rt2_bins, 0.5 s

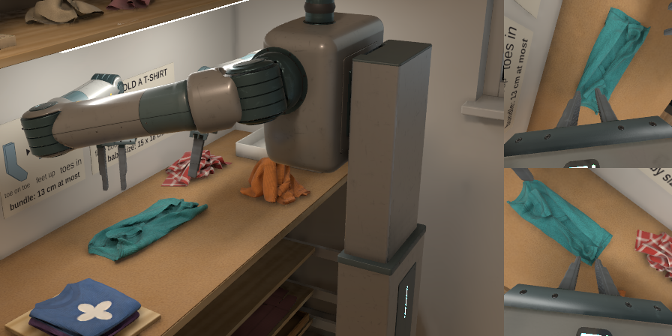R 489 -137 137, 19 7 -98, 44 -90 2, 35. L 589 81 151, 0 0 -100, -85 -52 0, 35. Base. Camera -591 1394 892, 47 -80 -37, -86 -50 -1

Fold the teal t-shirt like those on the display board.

0 126 117 114 143 111 90 178 132 71 119 133 126 199 176 128 128 128
